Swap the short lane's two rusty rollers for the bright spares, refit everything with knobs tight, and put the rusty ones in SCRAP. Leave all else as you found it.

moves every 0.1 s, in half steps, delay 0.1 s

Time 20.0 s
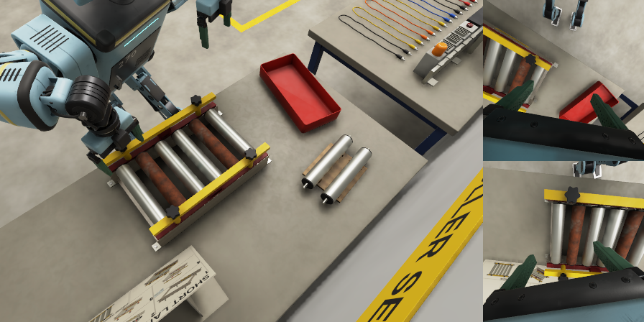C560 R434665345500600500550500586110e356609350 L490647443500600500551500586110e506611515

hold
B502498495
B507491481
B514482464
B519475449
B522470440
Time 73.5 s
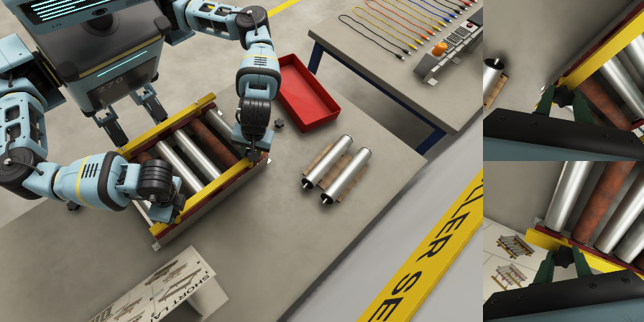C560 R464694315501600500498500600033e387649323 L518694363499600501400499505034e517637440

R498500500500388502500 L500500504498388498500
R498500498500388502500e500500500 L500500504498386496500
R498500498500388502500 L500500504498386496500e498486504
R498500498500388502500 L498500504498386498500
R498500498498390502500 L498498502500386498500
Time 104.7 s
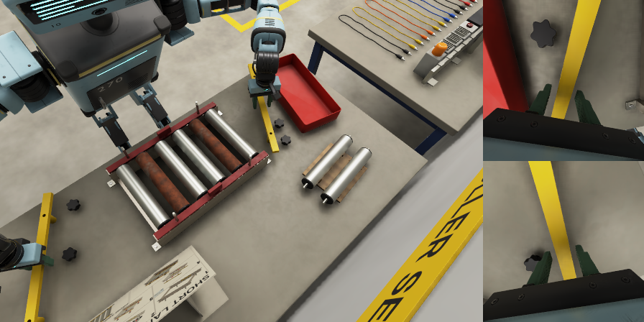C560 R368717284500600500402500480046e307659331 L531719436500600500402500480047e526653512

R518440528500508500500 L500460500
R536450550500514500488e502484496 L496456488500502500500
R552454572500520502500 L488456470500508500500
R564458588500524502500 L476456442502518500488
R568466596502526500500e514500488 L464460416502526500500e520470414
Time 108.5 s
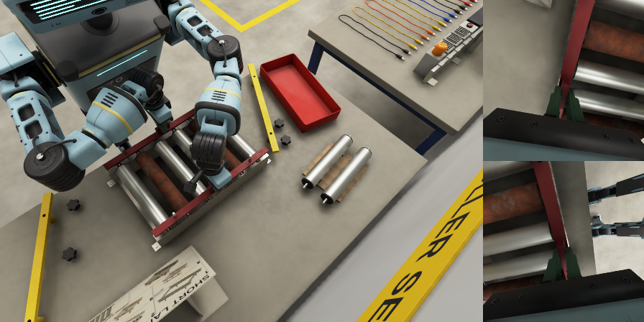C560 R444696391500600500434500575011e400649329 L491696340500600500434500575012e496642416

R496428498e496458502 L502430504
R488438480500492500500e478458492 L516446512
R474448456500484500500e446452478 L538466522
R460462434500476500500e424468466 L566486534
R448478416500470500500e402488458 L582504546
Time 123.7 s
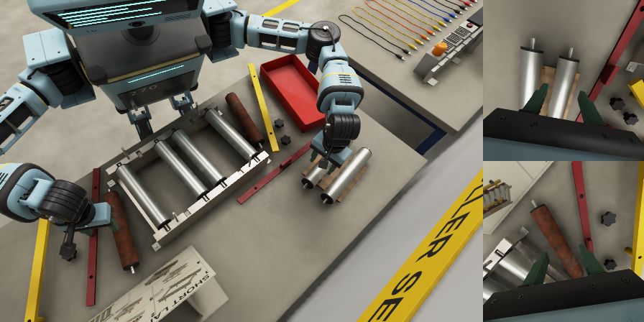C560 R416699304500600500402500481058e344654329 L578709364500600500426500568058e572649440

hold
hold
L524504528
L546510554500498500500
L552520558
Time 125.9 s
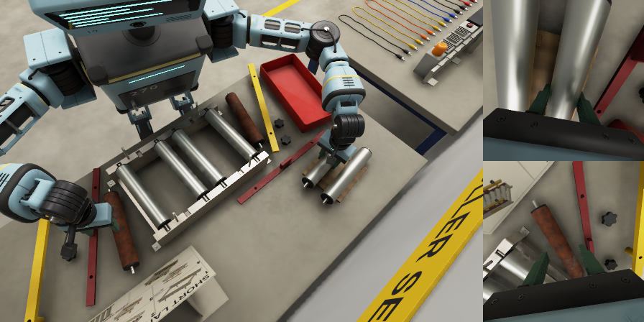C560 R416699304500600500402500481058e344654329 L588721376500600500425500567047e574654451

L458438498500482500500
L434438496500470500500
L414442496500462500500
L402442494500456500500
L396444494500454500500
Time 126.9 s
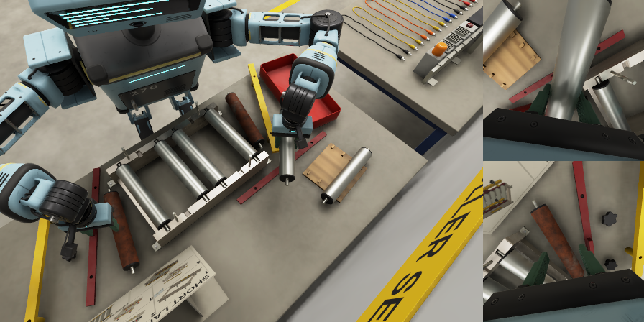C560 R416699304500600500402500481058e344653329 L540693374501600500400501496047e572641443

L388462494500450502500
L388464494500450500500
L388470494500448500500
L390476494498450502500e460460436
L396486494500454502500e458464438
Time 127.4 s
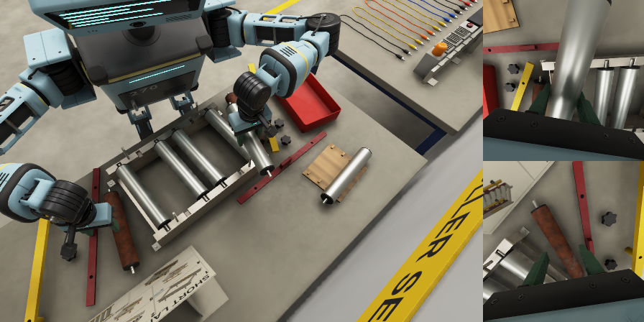C560 R416699304500600500402500481058e344653329 L510685372500600500414500450047e564632426

L420506496500464500500e464478448
L444524496500474500500
L474532498
L494530500500496502500
L500518500
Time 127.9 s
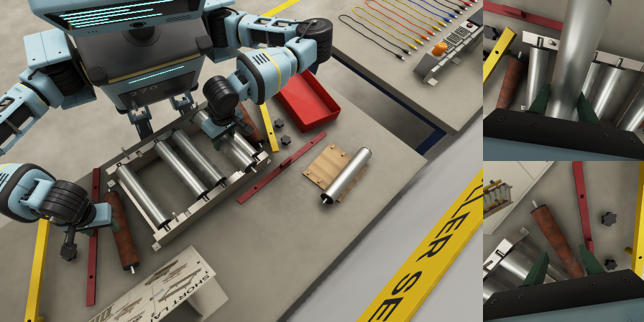C560 R416699304500600500402500481058e344654329 L497691371500600500426500433047e558631417

L500504500
hold
hold
hold
L486480520
L470472542500502500500
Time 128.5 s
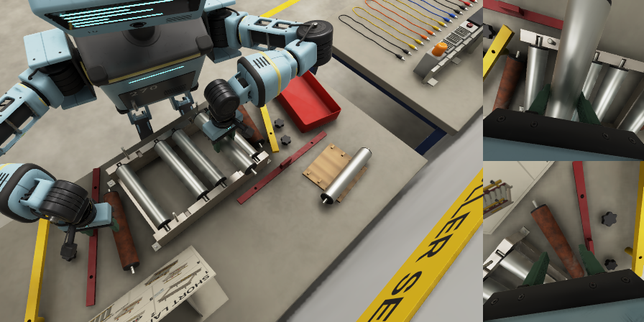C560 R416699304500600500402500481058e344654329 L497691372500600500426500433047e558631417

L462498554
L464538552500502500500
L476570536500502500500e498524484
L488584518e498538480
L496582506e500542482
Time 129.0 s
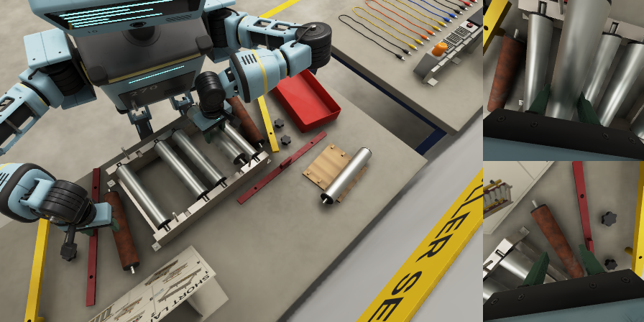C560 R416699304500600500402500481058e344653329 L489702384501600500425500434047e557634414

L498570502e500536486
L500558500
L500548500
L500528500
hold
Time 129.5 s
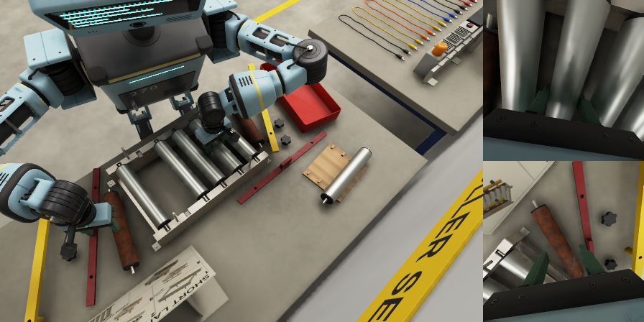C560 R416699304500600500402500481058e344654329 L488717384500600500425500434047e557643411

hold
hold
L502508502500500500511
hold
hold
hold
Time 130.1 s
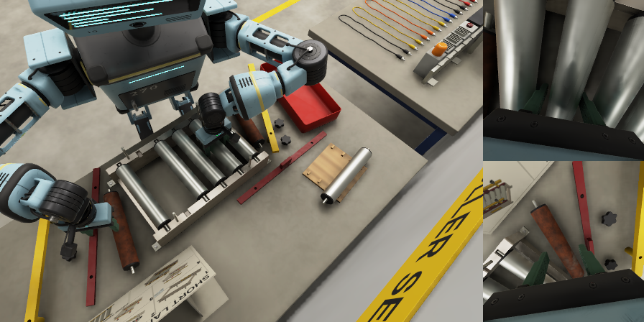C560 R416699304500600500402500481058e344654329 L489718384500600500425500434058e558644411

L500486500
L500462498
L500442500
L498432500e498456512
L512436496500506500500
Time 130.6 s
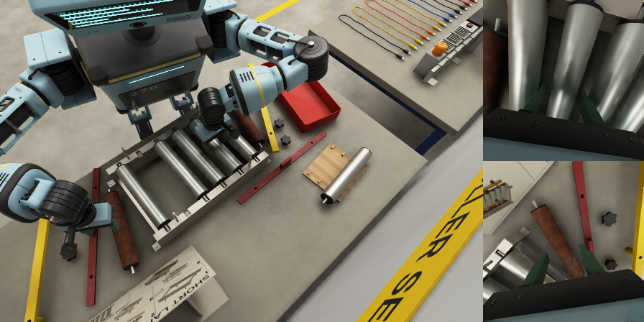C560 R416699304500600500402500481058e344654329 L489711384500600500425500434058e558640413

L536446488500516500500
L566460478500528500500
L596474468502542500500
L616486462502550498500
L622494460500552498500e532520560
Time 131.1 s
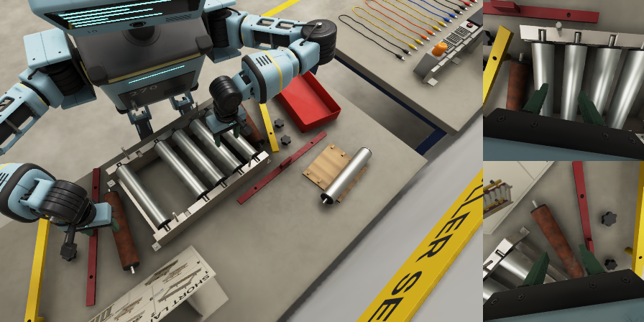C560 R416699304500600500402500481058e344654329 L505697378500600500411500455058e566637428

L622500460500554500500e524518550
L624504460500554500500e518516540
L624508458498554498500
L624512458498552498500
L622514458500552498500
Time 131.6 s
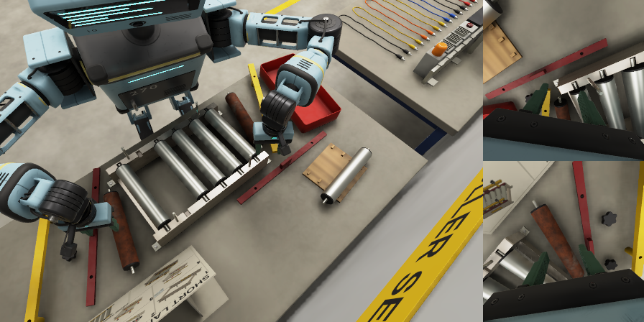C560 R416699304500600500402500481058e344653329 L539698367499600500400499503058e571642437

L622516458500552498500
L622520458500550498500
L620524458500548498500
L616526458498546498500
L612528460498542498500
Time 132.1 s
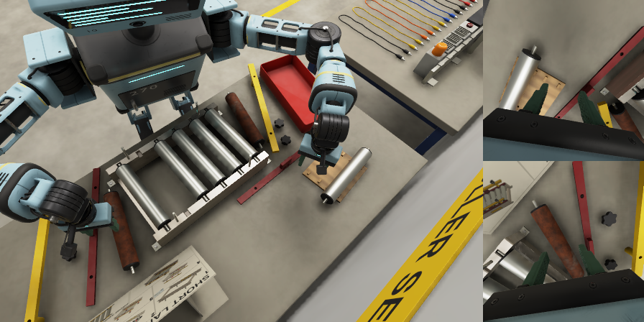C560 R416699304500600500402500481058e344653329 L573703356499600500412499548058e569647431

L594528466500534498500
L568522474500526498500
L542514482498516498500
L516506490
hold
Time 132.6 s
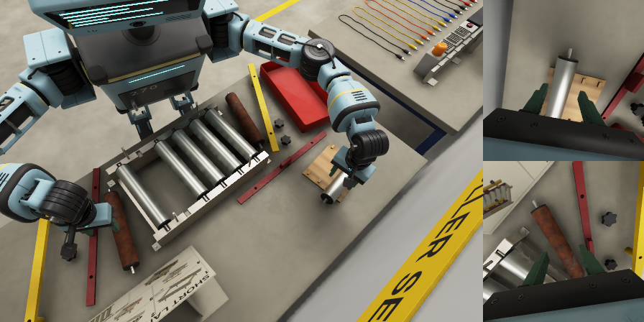C560 R416699304500600500402500481058e344653329 L592709350499600500426499567058e565651421

hold
L500500498500500498500
hold
hold
hold
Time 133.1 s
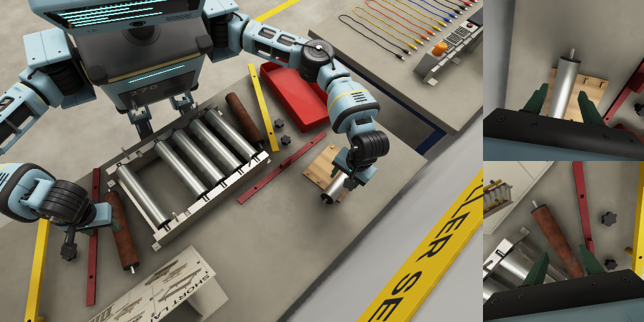C560 R416699304500600500402500481058e344653329 L592709350500600500426500567058e565651421

hold
L524504528
L548512554500502500500
L556522562e522504544
L544530550
L524542528
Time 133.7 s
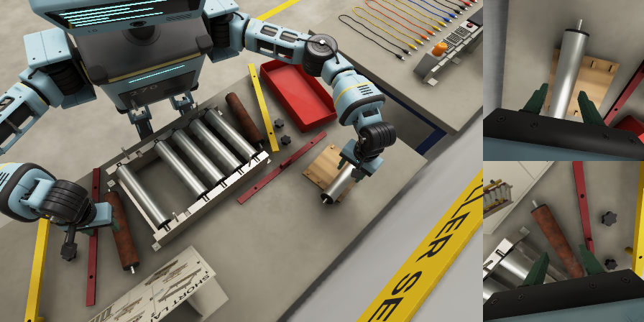C560 R416699304500600500402500481058e344653329 L602713361500600499427501568058e569652430

L508554510
L500556500
L500548500
L500528500
hold
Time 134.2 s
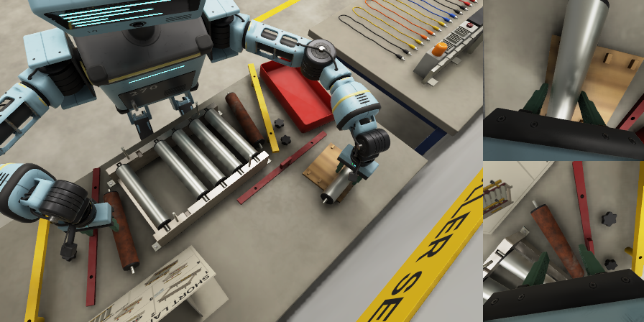C560 R416699304500600500402500481058e344653329 L603725362500600500427500568058e569657430

hold
L500500500500500500479
L500500500
hold
hold
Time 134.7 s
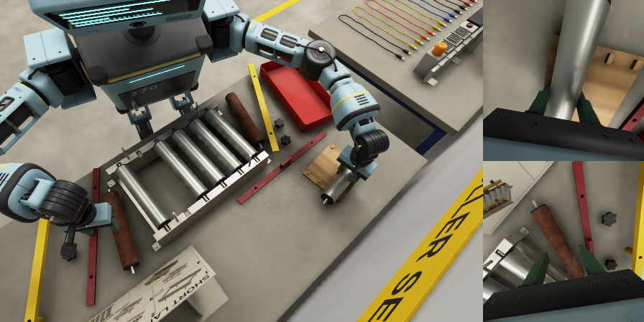C560 R416699304500600500402500481058e344653329 L603726362500600500427500568047e569658430

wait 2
L500474500
L496448500
L474422496500492500500
L448412492500484502500
L420416486500476502500
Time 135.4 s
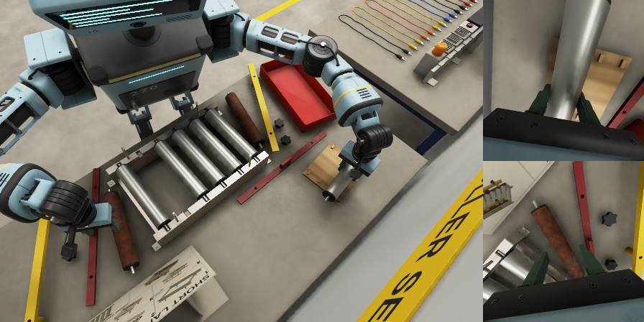C560 R416699304500600500402500481058e344653329 L600714362500600500424500565047e570651433

L400430484500470500500e502458514
L388442482500466500500
L384448482500464502500
L382456480500464502500
L378458480500462500500
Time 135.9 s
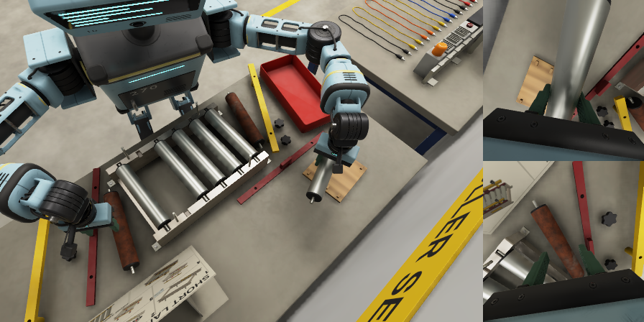C560 R416699304500600500402500481058e344653329 L572698357500600500408500539047e569643433

L376464480500462500500
L378468480498464500500e478470460
L376472480500464502500
L376474480500462502500
L374478480500462502500
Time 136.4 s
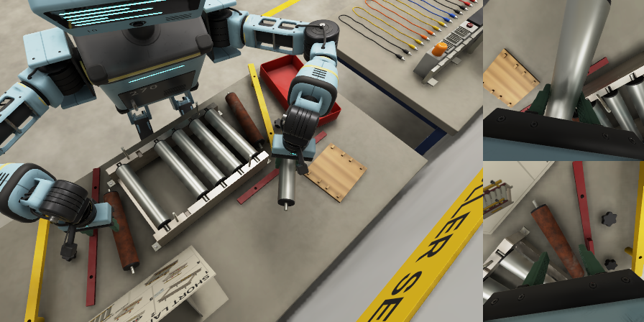C560 R416699304500600500402500481058e344653329 L538689352500600500400500504047e563636422

L376480480500464500500
L374486480500464500500e448474438
L374490480498464500500e442474438
L374492480498464500500e436478438
L376494480500466502500e430482438
